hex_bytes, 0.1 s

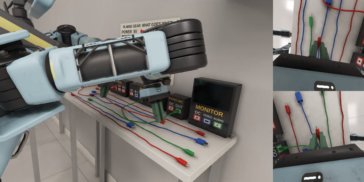R 102 259 596, 25 93 -27, -73 0 -68, 11. L -166 259 882, -23 93 29, 78 0 62, 11. Base. Camera 309, 1 25 97, 100 -5 0

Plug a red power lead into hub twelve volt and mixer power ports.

7E177775F8667F8712FFF85B88A7937AC7F38DAFFF800800800
